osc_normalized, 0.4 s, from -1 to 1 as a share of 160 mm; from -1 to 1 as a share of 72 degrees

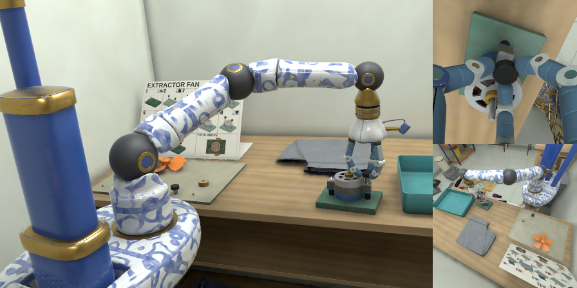R 465 -425 98, -1 0 -100, -99 15 1, 25, tips 0 -20 145, 18 10 146, -17 10 146. Base. Camera -686 -712 595, 80 52 -32, 51 -85 -10

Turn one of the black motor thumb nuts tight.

[0.003, -0.001, 0.057, 0.000, -0.001, 0.338, 0.67, 0.000, 0.000, 0.000, 0.000, 0.000, 0.000, 0.000, 0.000, 0.000, 0.000, 0.000, 0.000]
